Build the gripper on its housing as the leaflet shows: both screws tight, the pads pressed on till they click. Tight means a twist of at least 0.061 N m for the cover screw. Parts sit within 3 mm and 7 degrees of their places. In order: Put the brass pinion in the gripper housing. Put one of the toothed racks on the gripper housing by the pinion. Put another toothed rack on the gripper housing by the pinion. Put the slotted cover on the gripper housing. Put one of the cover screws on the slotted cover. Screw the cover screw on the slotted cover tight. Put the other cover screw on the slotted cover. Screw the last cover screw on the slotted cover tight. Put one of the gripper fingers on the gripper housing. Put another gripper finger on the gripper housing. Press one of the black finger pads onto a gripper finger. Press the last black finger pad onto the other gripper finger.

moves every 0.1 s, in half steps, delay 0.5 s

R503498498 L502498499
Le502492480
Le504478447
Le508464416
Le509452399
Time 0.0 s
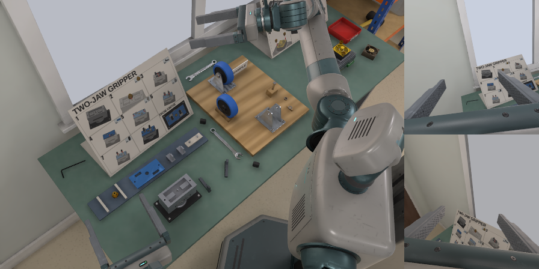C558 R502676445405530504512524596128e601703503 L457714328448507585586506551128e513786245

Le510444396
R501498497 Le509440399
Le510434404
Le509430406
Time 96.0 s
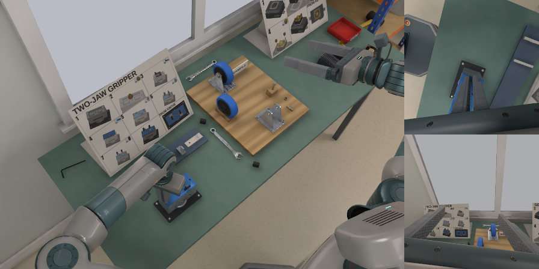C558 R574676429425530558565524572128e688703419 L482779361500600499406501535007e440694289

L501498498499354502500
L501498498499352502500
L499498497499352502500e504492506
L499498497500360500500
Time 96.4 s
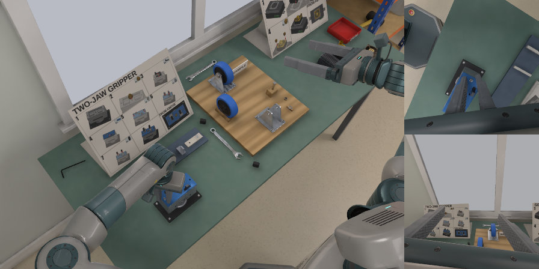C558 R574677429425530558565524572128e688703419 L482779361500600499400500503021e440694289

L499498497500396500500
L500498496500444500488
L499498497500508500500
L499498497500562500500
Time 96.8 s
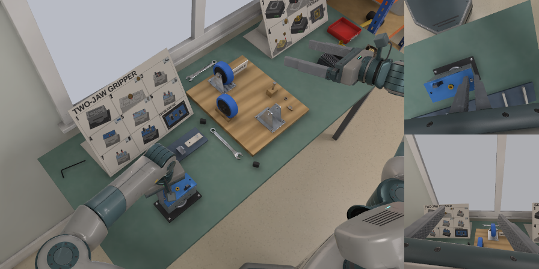C558 R574676429425530558565524572128e688703420 L482779361500600499426499433012e441693289

L501498498501598498500e498506499
L502500496503614499500
L502500496503620499500
L500500496500622500500
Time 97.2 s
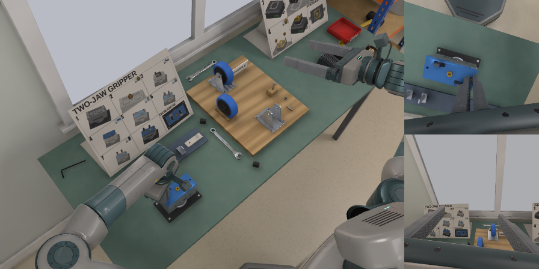C558 R574676429425530558565524572128e688703420 L482779361500600499459499409007e441692289

L500500496500622500500e499508502
L499500497500616500500
L499500497500588500500
hold
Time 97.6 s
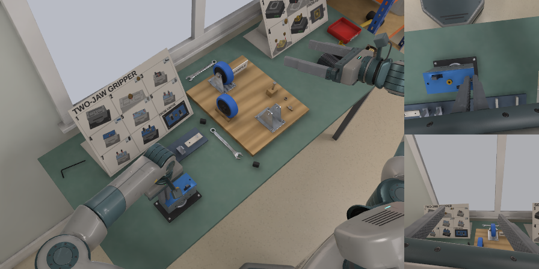C558 R574676429425530558565524572128e688703420 L482779361500600500418500443007e440693289

hold
hold
hold
hold
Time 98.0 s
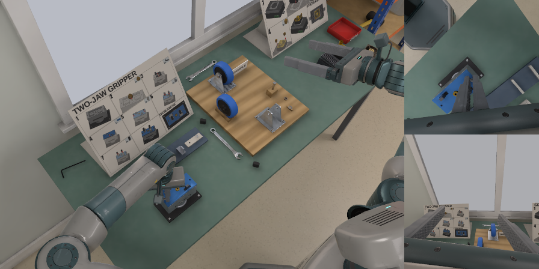C558 R574676429425530558565524572128e688703419 L482779361500600499400500499007e440694289

L499500497502500501515
L499500497502500501509
hold
hold
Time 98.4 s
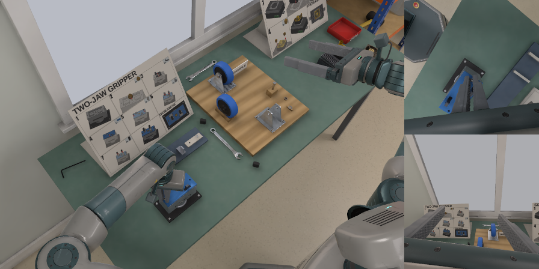C558 R574676429425530558565524572128e688703419 L482779361500600499400501510007e440694289

hold
hold
L499474497
L501452503500492500500
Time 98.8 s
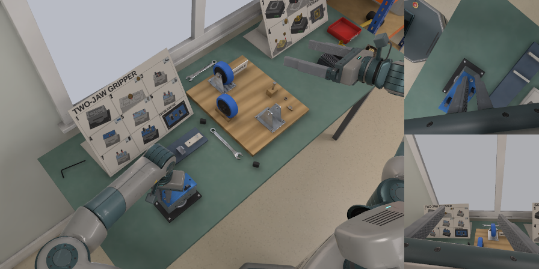C558 R573677429425530558565524572128e688703419 L482779361500600500400500510016e440694289

L508426523500466500500e516454519
L519420549500436500506e527450544
L529440581500410500500e542458576
L537472604500394500500e553476597
L542504614500386500500e561494609
